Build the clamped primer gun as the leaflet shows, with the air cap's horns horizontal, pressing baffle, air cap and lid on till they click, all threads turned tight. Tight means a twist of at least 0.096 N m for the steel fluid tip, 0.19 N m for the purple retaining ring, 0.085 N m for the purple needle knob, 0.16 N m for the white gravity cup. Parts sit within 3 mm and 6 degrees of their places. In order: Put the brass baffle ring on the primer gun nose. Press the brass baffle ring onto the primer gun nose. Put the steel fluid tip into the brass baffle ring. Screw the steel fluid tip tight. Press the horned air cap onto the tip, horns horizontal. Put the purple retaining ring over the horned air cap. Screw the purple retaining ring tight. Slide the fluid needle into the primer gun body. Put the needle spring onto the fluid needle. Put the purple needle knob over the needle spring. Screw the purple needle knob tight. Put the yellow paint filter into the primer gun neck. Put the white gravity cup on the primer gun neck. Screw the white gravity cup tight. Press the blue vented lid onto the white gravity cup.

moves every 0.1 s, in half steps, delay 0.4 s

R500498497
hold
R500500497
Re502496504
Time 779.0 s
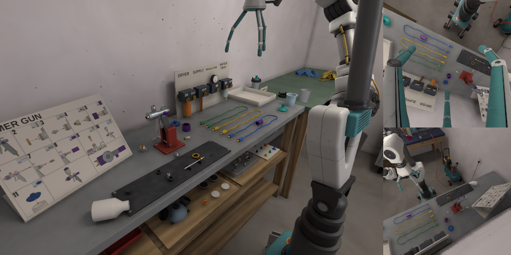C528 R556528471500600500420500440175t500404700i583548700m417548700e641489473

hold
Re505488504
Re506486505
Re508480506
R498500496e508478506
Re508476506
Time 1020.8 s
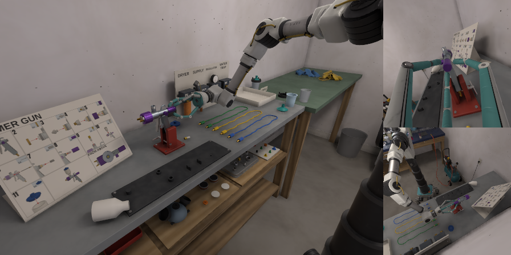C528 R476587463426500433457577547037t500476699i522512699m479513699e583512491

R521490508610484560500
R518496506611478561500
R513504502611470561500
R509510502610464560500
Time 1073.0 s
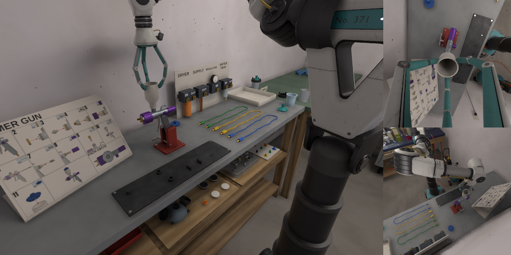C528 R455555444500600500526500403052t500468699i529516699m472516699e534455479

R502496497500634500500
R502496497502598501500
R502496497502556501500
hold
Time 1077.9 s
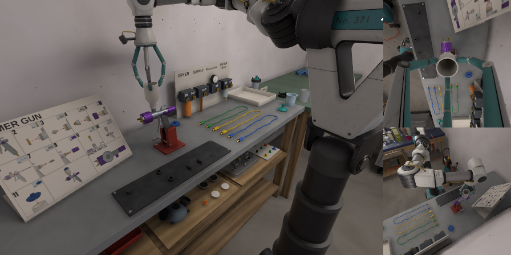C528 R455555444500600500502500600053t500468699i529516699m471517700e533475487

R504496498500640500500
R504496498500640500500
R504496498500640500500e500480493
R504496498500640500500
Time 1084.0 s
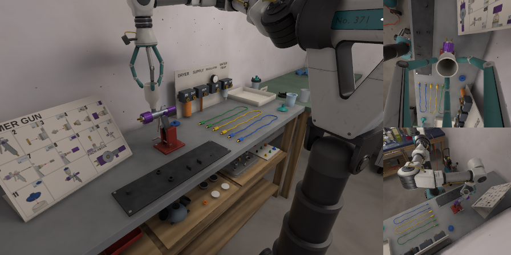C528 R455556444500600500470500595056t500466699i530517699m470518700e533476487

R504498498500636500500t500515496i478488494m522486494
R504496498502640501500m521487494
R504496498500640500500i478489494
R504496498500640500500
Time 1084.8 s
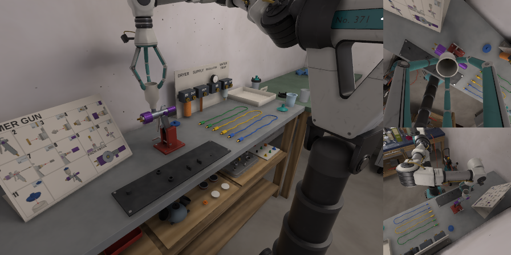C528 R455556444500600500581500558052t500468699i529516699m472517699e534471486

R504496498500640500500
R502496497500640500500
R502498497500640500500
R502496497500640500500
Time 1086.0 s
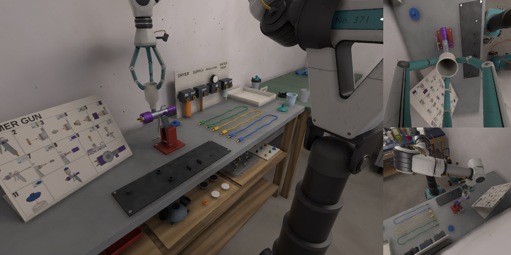C528 R455556444500600500487500401052t500468699i528516699m472516699e533453477

hold
R502496497499522502500
hold
hold
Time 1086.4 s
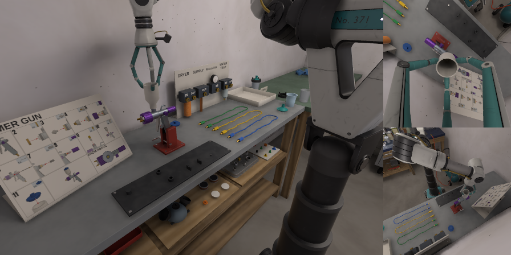C528 R456556444500600500423500437052t500468699i527516699m471516699e532445472

R502496497500500500500
hold
R502496497500496500500t500507499i489495498m512495498
R501496498500488500500t500501500i500500501m501500500
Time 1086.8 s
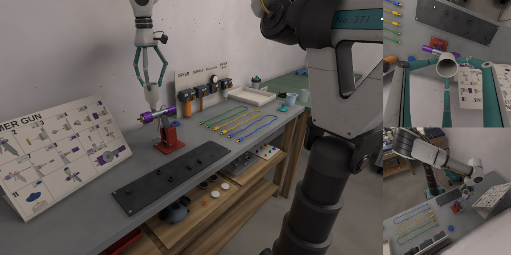C528 R455556444500600500413500450052t500468699i528516699m471516699e533444471

R502498497500472500500t500499500i501501500m499501500
R501498498500450500500t500499500i501501500m499501500
R501498498500424500500t500498500i502501500m499501500
R503498500500396500500t500498500i503501500m499502500
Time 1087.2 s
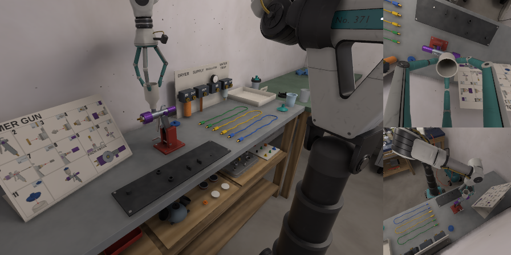C528 R455556444500600500414500449052t500468699i528516699m471516699e533444471

R503498500502376501500
R504498498502366501500m499501500
R504498498500362500500t500499500i501501500e501560536
R502496497500360500500
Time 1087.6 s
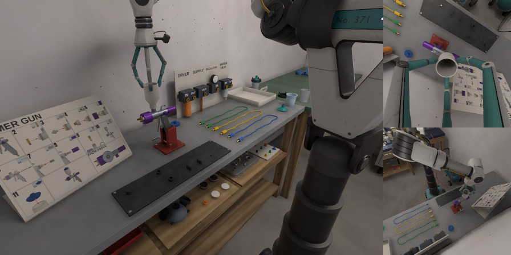C528 R455556444500600500432500427057t500465699i530518700m469517700e533449474

R501498498500360500500
R503498500502360501500i501500500
R504498498502360501500t500499501
R504496498502360501500
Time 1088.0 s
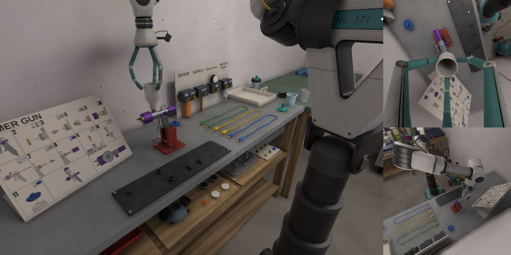C528 R455556444500600500498500400061t500463699i532519700m468518700e534457480

R504498498500360500500
R504498498501360498500
R501498498500360500500
R502496497500360500500
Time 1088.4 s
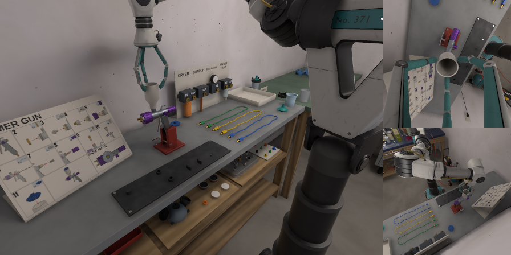C528 R455556444500600500569500428062t500462699i532519700m468518700e534463483

R501496498500360500500
R504496498502360501500
R504498498502360501500e500530510
R504498498500360500500
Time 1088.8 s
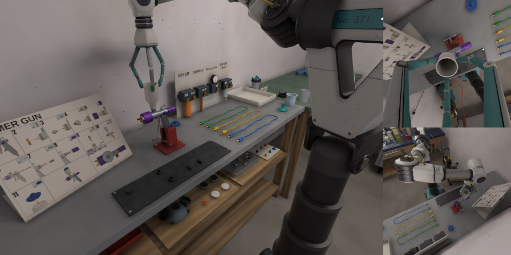C528 R455556444500600500600500496062t500462700i533519700m468518700e534468485

R502498497500358500500
R501496498500358500500
R501496498500360500500
R504496498500360500500
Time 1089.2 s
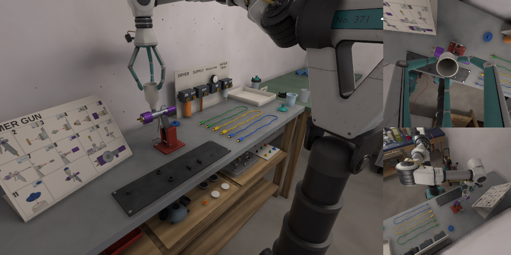C528 R455556444500600500574500567062t500462700i533519700m468518700e534473487

R504498498500384500500
R504498498500424500500
hold
hold
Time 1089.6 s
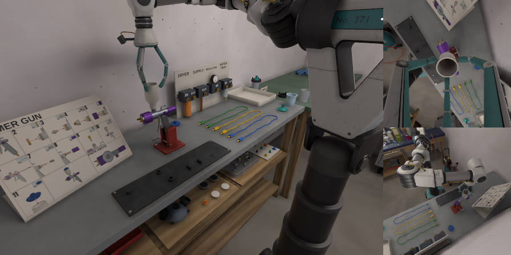C528 R455556444500600500505500600062t500462700i533519700m468518700e533476487

R501498498500496500500
hold
hold
R502496497500508500500t500504500i497499500m503499500
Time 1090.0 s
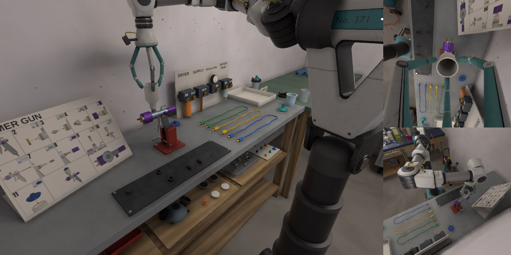C528 R456556444500600500464500593062t500462700i533519700m468518700e533476488

R504496498500518500500t500506500i496497500m504498500
R504496498500538500500t500506500i496497500m504498500
R503498500500562500500t500505500i496497500m500499500e502500501
R502498497500590500500t500504499i495498499m503497499
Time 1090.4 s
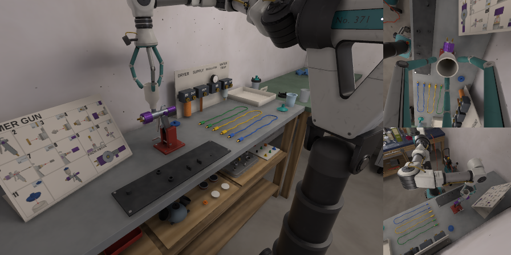C528 R455556444500600500463500593062t500462700i532519700m468518700e533477488

R501498498500614500500t500510497i487494497m512492497
R503498500500630500500t500516495i479490494m520487494
R503496500502638501500t500518495i478488493m522486493
R504496498502640501500t500517496
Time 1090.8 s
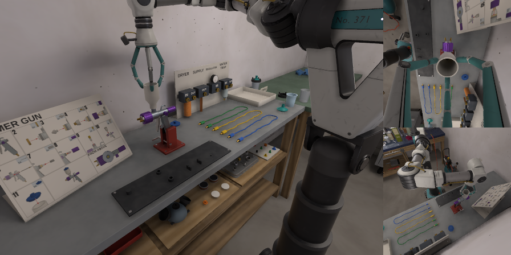C528 R455556444500600500485500599055t500467700i530516700m470518700e533476488

R504496498500640500500m521487494
R504496498500640500500
R504496498500640500500i478489494e502482494
R504496498500640500500
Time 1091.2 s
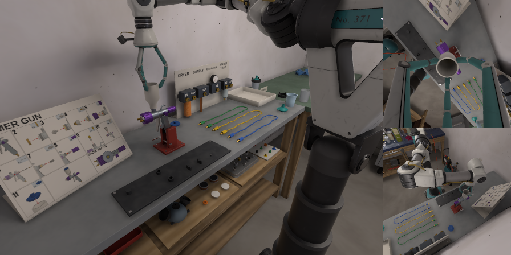C528 R455556444500600500552500585052t500469699i528516699m472517699e533473487

R504496498500640500500
R504496498500640500500
R505496496500640500500
R505496496500640500500
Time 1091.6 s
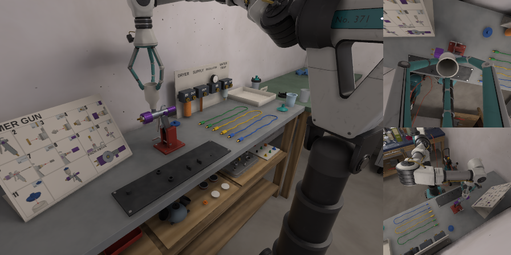C528 R455556444500600500597500524052t500469699i529516699m472517699e533469485

R505496496500640500500e500472487
R504496495500640500500
R504496495500640500500i478490494m520486494
R504496495500640500500
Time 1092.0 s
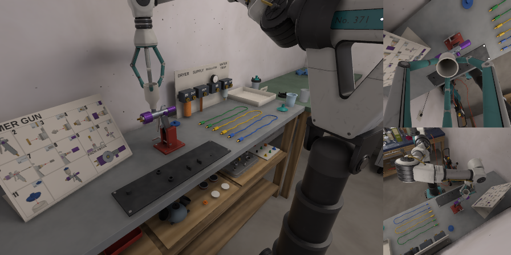C528 R455556444500600500587500450052t500469699i528516699m472517699e534464483

R504496495500640500500
R504496495500640500500e494462478
R504496495500636500500i476493494
R504496498500496500500i474496494m517483494
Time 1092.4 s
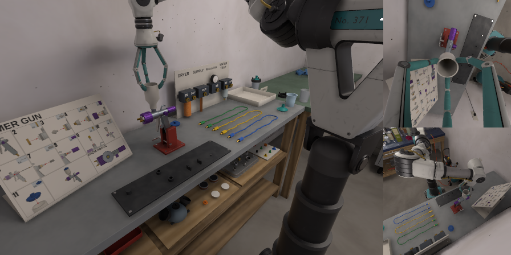C528 R455556444500600500527500404052t500469699i528515699m472517699e534458480

Ri470503494m511476495
Ri471508494m510472494
hold
Ri479500495m520478493
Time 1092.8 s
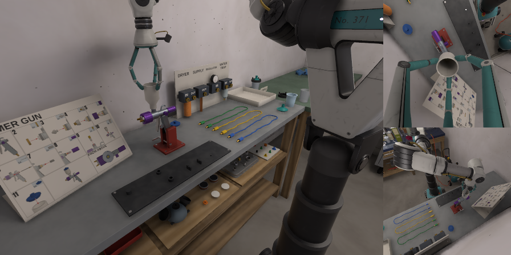C528 R455556444500600500456500410051t500469699i532507699m478524699e533452477

R500498497500500500500
hold
hold
R498498499
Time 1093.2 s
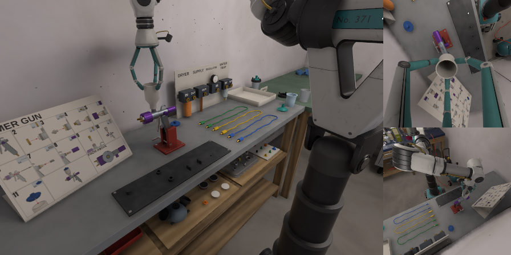C528 R457556444500600500481500402051t500469699i525515699m468518699e534455479

hold
R501498498i481501495
hold
hold
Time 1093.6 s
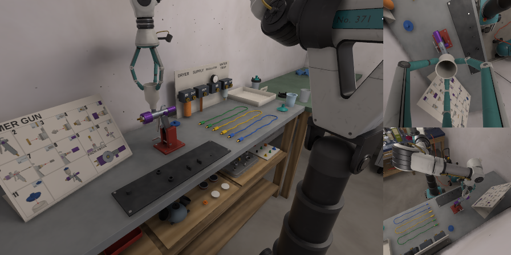C528 R457556444500600500480500402051t500469699i524514699m468518699e534455479

hold
R501498498
hold
Rt500516497i483501496
hold
Rt500511498i489499498m516485496
Rt500503499i496500499m505496499
Rt500499500i501500500m499500500
Rt500499500i501501500m499500500
Rt500498500i501502500m498500500
Rt500498500i501502500m498501500
Rt500493500i507505500m495503500
Rt500493500i509505500
Rm498501500
Rm502499500
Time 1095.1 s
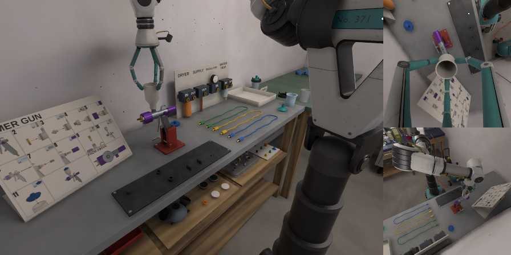C528 R457556444500600500480500402056t500466699i526515699m465520699e534454479

hold
hold
R502472494
R508448486502504501500
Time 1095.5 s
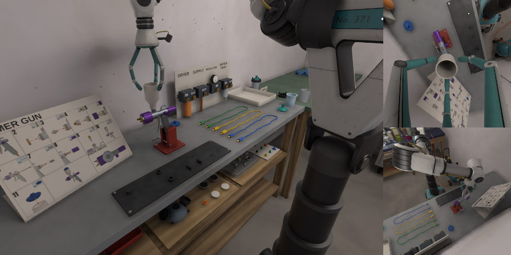C528 R457556444500600500480500402071t500459699i535521699m462522700e534454479

R535436466502516501500
R571442456502532501500
R606458482500546500500
R625474527499554502500e628464496
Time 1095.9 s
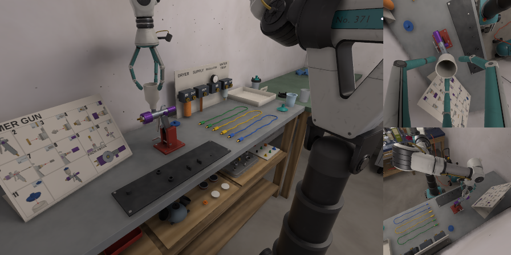C528 R456554444500600500480500402070t500459699i535521699m463521700e535453478

R627494574497556500500e645486507
R614516601497556500500e634502508
R576550615498556499500e584514511
R535580616500556497500e529522514
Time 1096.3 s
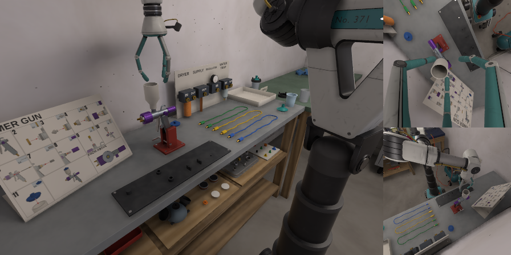C528 R470546441500600501460501408070t500459699i535521699m463521700e548444475

R499604614501554498500e480534523
R480616613501552498500
R473620610503552500500
R472620607503552500500
